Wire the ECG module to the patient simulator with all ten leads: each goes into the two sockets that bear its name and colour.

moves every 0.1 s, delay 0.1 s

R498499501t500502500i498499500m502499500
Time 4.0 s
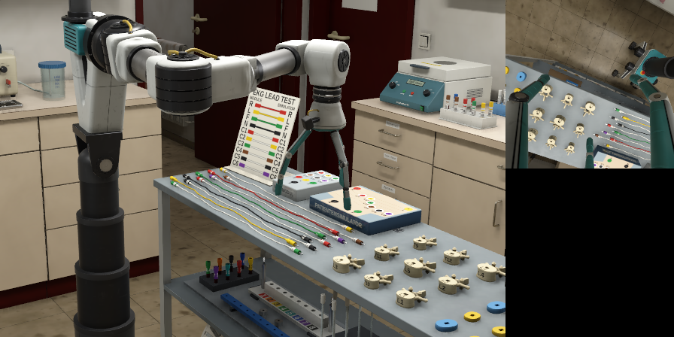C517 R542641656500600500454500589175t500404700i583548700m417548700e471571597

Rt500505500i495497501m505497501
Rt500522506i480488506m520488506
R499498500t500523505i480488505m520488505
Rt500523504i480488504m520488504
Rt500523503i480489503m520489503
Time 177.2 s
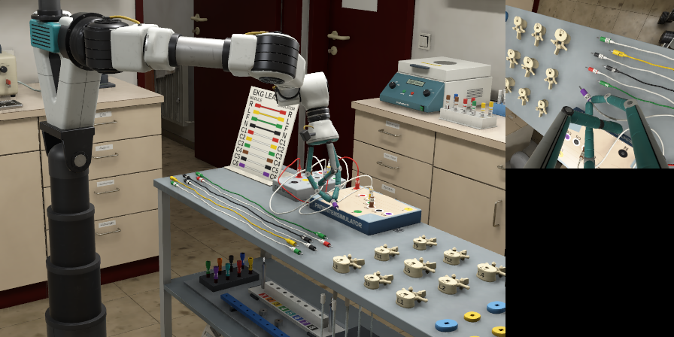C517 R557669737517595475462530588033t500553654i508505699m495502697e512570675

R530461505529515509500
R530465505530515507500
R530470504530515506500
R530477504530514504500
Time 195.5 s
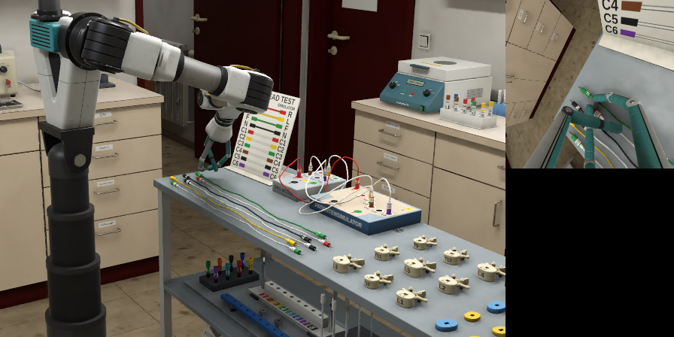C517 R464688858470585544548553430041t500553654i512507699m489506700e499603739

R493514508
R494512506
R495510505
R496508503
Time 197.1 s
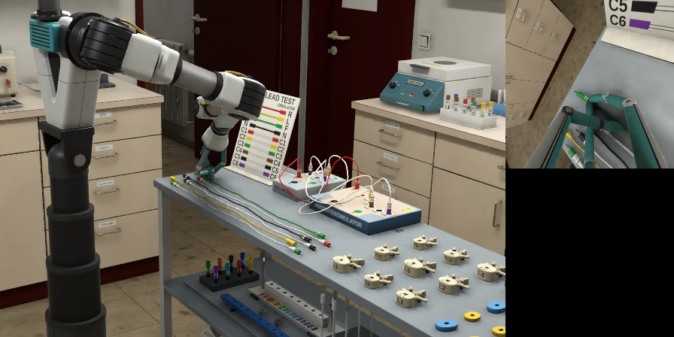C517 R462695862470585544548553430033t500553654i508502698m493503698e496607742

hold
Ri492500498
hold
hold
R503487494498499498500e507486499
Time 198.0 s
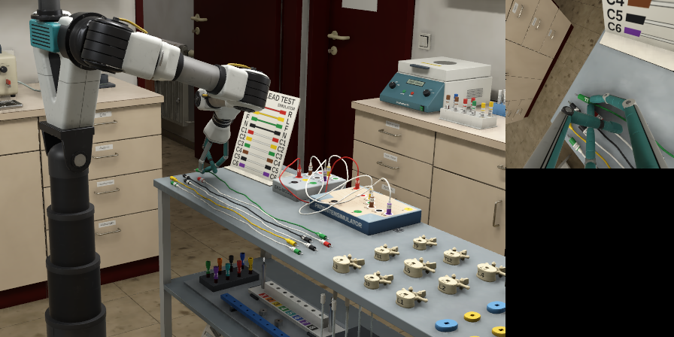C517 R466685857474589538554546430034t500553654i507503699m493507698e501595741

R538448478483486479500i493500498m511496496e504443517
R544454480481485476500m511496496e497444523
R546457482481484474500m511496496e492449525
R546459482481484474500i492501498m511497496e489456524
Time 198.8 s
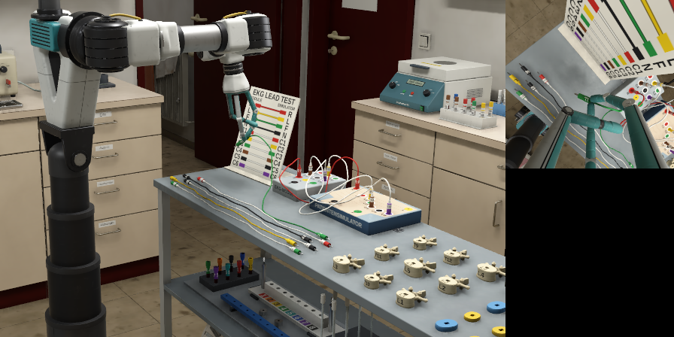C517 R501655839524597497584478450033t500553654i508503699m495506698e498563753

R551483476489485470500
R553492474491485469500e504488492
R555498473494484469500e509496486
R555502473495484469500e515513478
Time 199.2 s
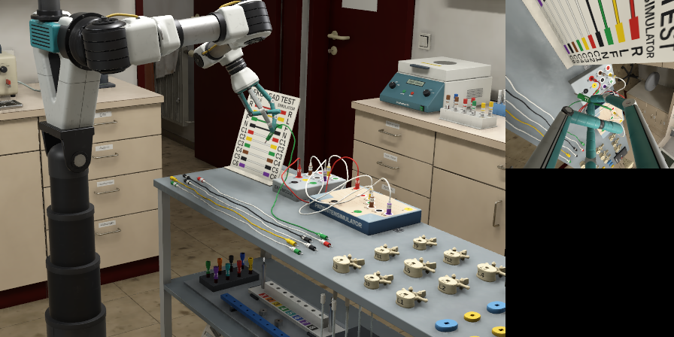C517 R519649832554584493578447468033t500553654i508503699m495506698e499559751

R555505473495484470500e520532470
R548513475496486473500
R540521479497488477500e514551473
R524528487498492485500e508556478
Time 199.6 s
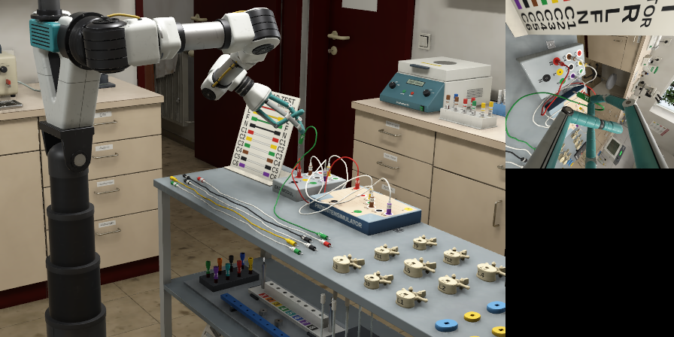C517 R541649823580560501559421485032t500553654i507503699m497505697e505566742

R510536494e502559484
R502539499500499497500
R498534500
R498520500
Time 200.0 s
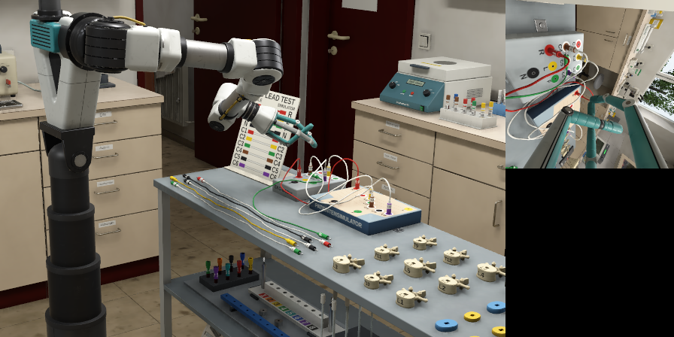C517 R548662820587549506549414490031t500553654i506503699m498505697e505587737

R498507500
hold
hold
hold
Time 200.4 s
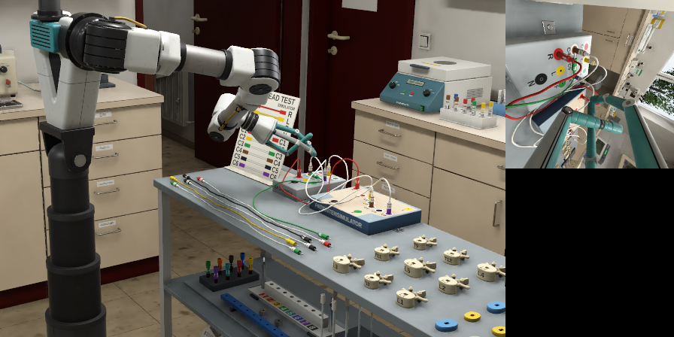C517 R548666820587548506549413490031t500553654i506503699m498505697e505588737

hold
hold
hold
hold
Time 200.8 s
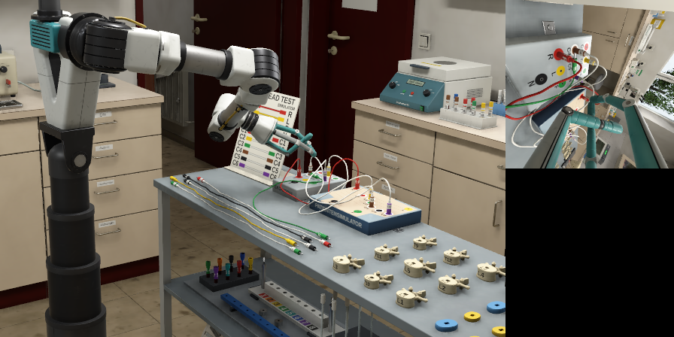C517 R548666820587549506549413490031t500553654i506503699m498505697e505588737

hold
Ri501502500m498499502
Ri507504501m489503503
hold
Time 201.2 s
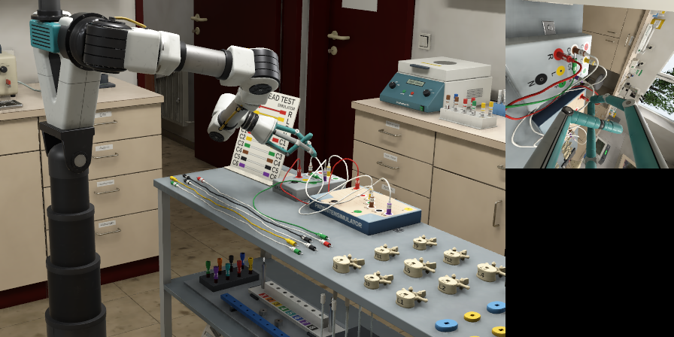C517 R548666820587549506549413490034t500553654i508505699m494505698e505588737

hold
Ri502501500
Rm499500500
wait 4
R496503497498499503500
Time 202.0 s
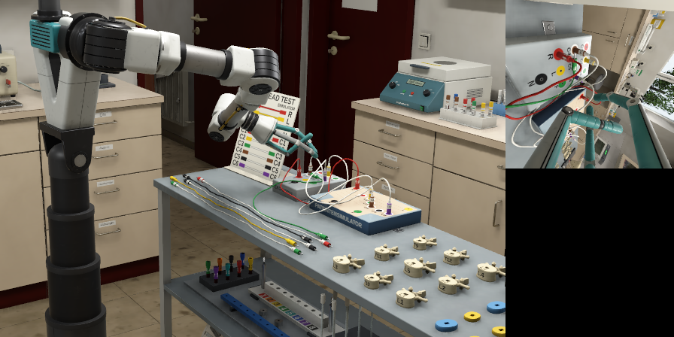C517 R548666820587549506549413490043t500553654i514508700m487508700e505588737

R493507494497498507500
R490512490495497512500
R489516487494496516500
R488520485493496518500
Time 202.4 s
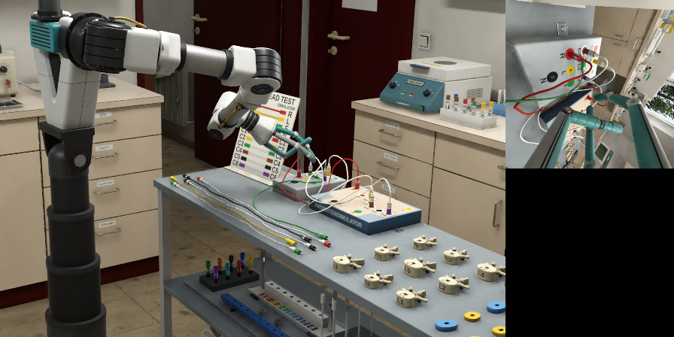C517 R546670817582557506557418495043t500553654i514508700m487508700e506588735

R488521486493495518500e507495484
R491519490495496514500e505496488
R496515494497498509500
R500514497498499505500
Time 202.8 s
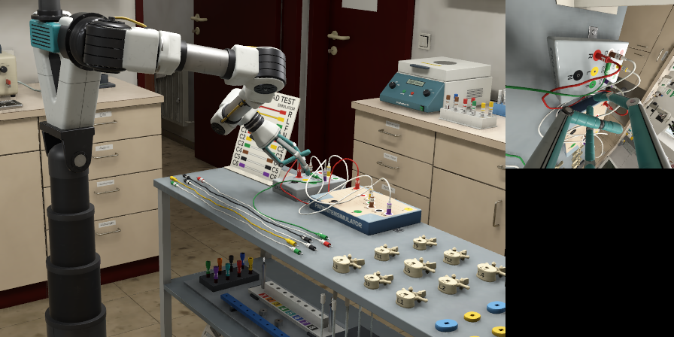C517 R542679813568573505573431504043t500553654i514508700m487508700e509586729

R504513499
R505512500
R504511501
R502506501
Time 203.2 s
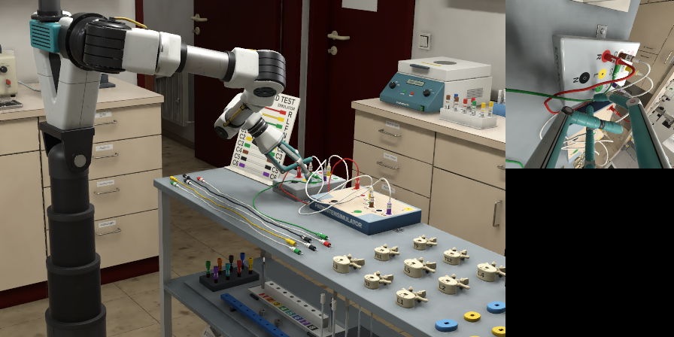C517 R543684812567574504574433505043t500553654i514508700m487508700e508589729

hold
R500499500
hold
R499499500
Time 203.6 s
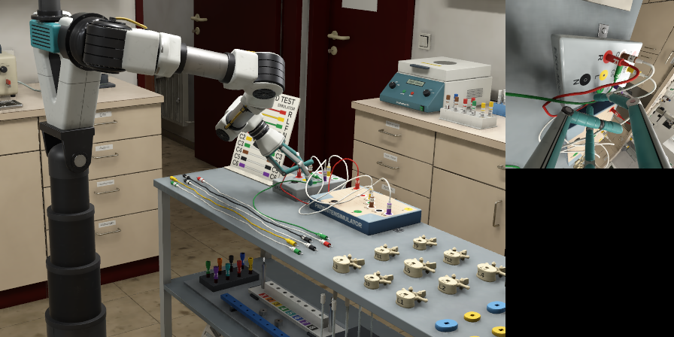C517 R544685812567574504574433505043t500553654i514508700m487508700e508589729

hold
R498500500
hold
R499500500
hold
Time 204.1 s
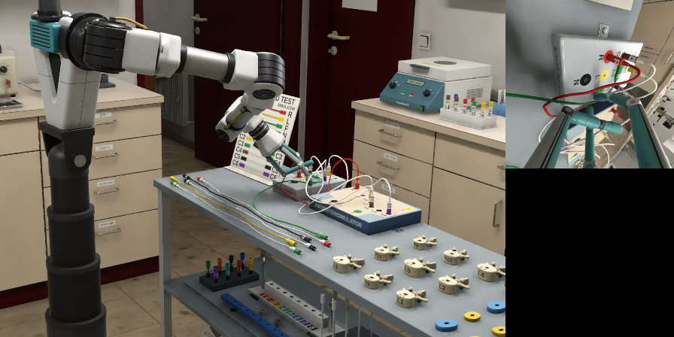C517 R544685812567574504574433505043t500553654i514508700m487508700e508590729

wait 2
Ri485492494m514491494
hold
Ri486492494m514492494
Ri485493493m515494493
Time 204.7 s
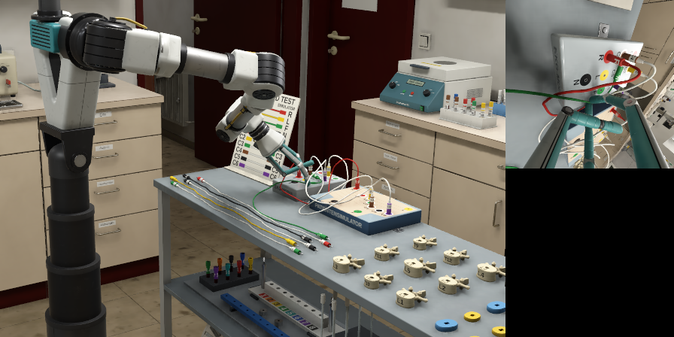C517 R544685812567574504574433505031t500553654i506501696m494501696e508590729

Ri485494493m515494493
Ri484495493m516496493
Ri483498493m518500493
Rm519502493
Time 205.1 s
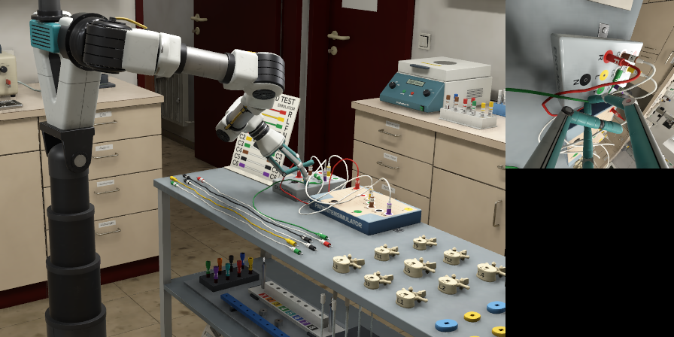C517 R544685812567574504574433505029t500553654i505499695m496498694e508590729

hold
Rm518501493
hold
Ri483497493
hold
R498498501
R498493501
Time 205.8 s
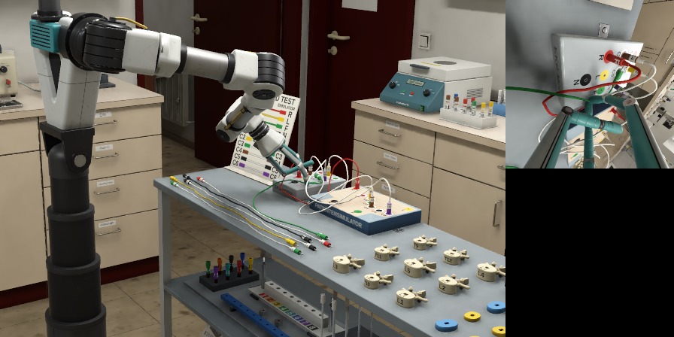C517 R544685812567574504574433505028t500553654i505500695m497499694e508590729

R498487503
R498481503e502490501
R498478504e502488502
R498476504e503485499
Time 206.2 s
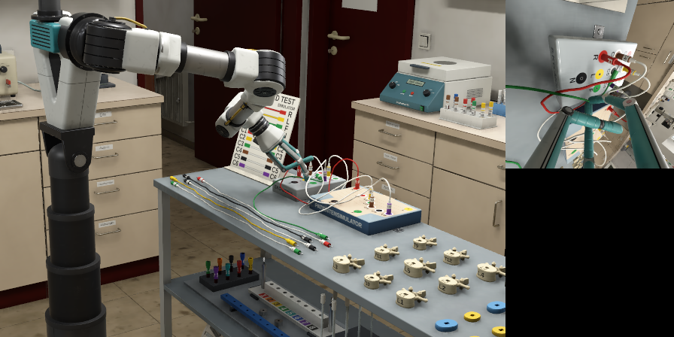C517 R544680813567574504574433505028t500553654i505500695m497499694e509587729

R497477505e502487500
R497475504501498500500e503488498
R496475504500497500500e504485494
R496473503500495500500
